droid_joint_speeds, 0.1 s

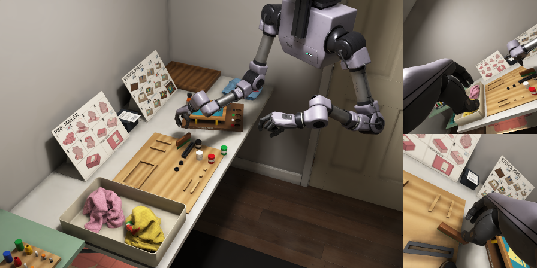R joints 9 2 72 -35 -74 82, 475 -383 139, 0 0 -100, 26 -96 0, 27, tips 15 26 124, 22 68 125, 5 68 125, -11 40 66, -27 37 60. L joints -9 30 136 64 -57 -25, 434 181 411, 35 -41 -84, -54 65 -54, 40, tips 15 -19 124, 23 -74 126, 5 -74 125, -11 -40 66, -27 -38 59. Torso joints 763. Base. Camera 1531 1180 1450, -49 -65 -59, -80 60 1

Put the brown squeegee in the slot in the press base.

[0.02, 0.00, -0.15, -0.02, 0.11, 0.08, 0.72, 0.000, 0.000, 0.000, 0.000, 0.000, 0.000, 0.000, 0.000, 0.000, 0.000, 0.000, 0.000, 0.000, 0.000, 0.000, 0.00, 0.00, 0.00, 0.00, 0.00, 0.00, 0.58, 0.000, 0.000, 0.000, 0.000, 0.000, 0.000, 0.000, 0.000, 0.000, 0.000, 0.000, 0.000, 0.000, 0.000, 0.000, -0.001, 0.000, 0.000, 0.00]
